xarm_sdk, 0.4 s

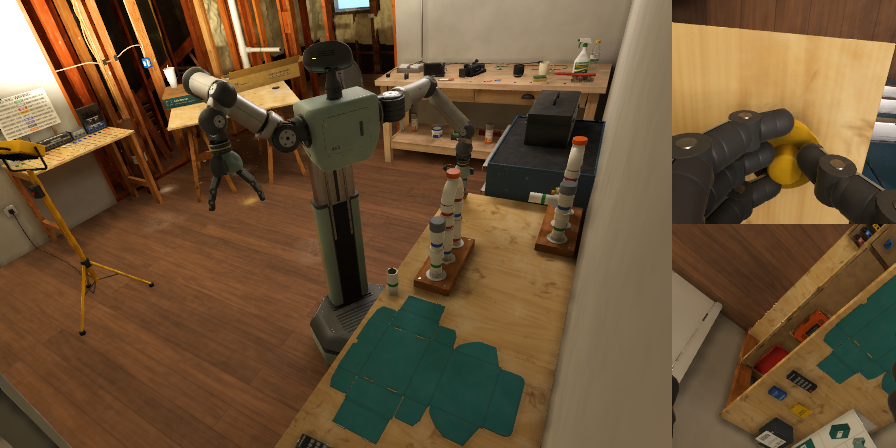R 404 -496 545, 16 -1 -99, 14 99 1, 126, tips 0 -75 145, 23 74 147, 0 74 147, -23 74 147. L 90 606 54, -2 1 -100, -57 82 2, 12, tips 0 17 144, 23 -4 145, 0 -13 147, -23 -8 146. Base. Camera 1491 -581 1102, -79 28 -55, 41 90 -13
right.set_servo_cartesian([404.1, -496.0, 544.6, 179.5, 9.4, 172.0])
right.set_gripper_position(850)
right.move_thumb(0.0, -75.3, 145.1)
right.move_index(23.0, 73.7, 146.7)
right.move_middle(0.0, 73.7, 146.7)
right.move_ring(-23.0, 73.7, 146.7)
left.set_servo_cartesian([89.8, 605.5, 53.5, 179.0, -0.8, -145.4])
left.set_gripper_position(82)
left.move_thumb(0.0, 17.0, 144.4)
left.move_index(23.0, -3.8, 144.6)
left.move_middle(0.0, -13.0, 146.8)
left.move_ring(-23.0, -7.6, 146.2)
base.move(0.0, 0.0, 0.0)

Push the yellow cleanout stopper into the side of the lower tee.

right.set_servo_cartesian([403.7, -496.8, 544.9, 179.5, 9.4, 172.0])
right.move_ring(-23.0, 73.6, 146.8)
left.set_servo_cartesian([169.4, 564.1, 86.1, 179.0, -0.8, -145.4])
left.set_gripper_position(1)
left.move_thumb(0.0, 9.6, 141.6)
left.move_index(23.0, -3.4, 144.4)
left.move_middle(0.0, -5.7, 144.1)
left.move_ring(-23.0, -3.5, 144.5)
